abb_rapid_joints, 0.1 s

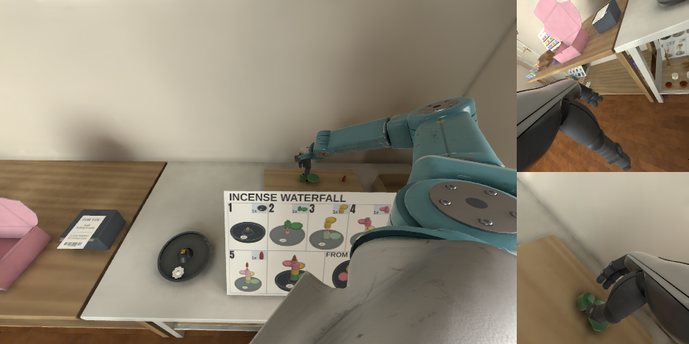R joints 85 86 -114 84 48 -34 72, 417 -637 80, -1 -1 -100, 75 -66 0, 42, tips 15 18 124, 24 75 125, 6 75 125. L joints -38 33 11 144 19 -66 22, 264 312 65, -6 0 -100, -100 0 6, 96, tips 15 12 123, 21 -106 124, 4 -106 125. Torso joints 336. Base. Head -45 42. Camera 117 -60 619, 52 -53 -67, -71 -70 0
T_ROB_R: MoveAbsJ [84.6,85.5,-113.9,84.2,47.9,-33.7,72.5], vmax, fine, tool0;
T_ROB_R: g_MoveTo 41.9;
T_ROB_R: Set_thumb [15.2,18.1,124.1];
T_ROB_R: Set_index [23.7,75.2,125.4];
T_ROB_R: Set_middle [6.0,74.9,125.3];
T_ROB_L: MoveAbsJ [-37.9,32.8,10.9,143.5,19.0,-65.7,22.0], vmax, fine, tool0;
T_ROB_L: g_MoveTo 96.0;
T_ROB_L: Set_thumb [15.1,12.0,123.1];
T_ROB_L: Set_index [21.2,-105.6,124.2];
T_ROB_L: Set_middle [4.1,-106.2,125.3];
Set_torso [336.0];
Set_base [0.0,0.0,0.0];
Set_head [-45.3,41.8];

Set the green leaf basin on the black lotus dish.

T_ROB_R: MoveAbsJ [83.3,84.4,-114.3,82.9,46.9,-32.3,74.3], vmax, fine, tool0;
T_ROB_R: g_MoveTo 42.1;
T_ROB_R: Set_thumb [15.2,17.6,124.4];
T_ROB_R: Set_index [23.7,75.2,125.3];
T_ROB_R: Set_middle [6.0,75.1,125.4];
T_ROB_L: MoveAbsJ [-37.8,32.8,10.9,143.5,19.0,-65.8,22.0], vmax, fine, tool0;
Set_base [-0.1,-0.1,0.0];
Set_head [-45.2,41.8];
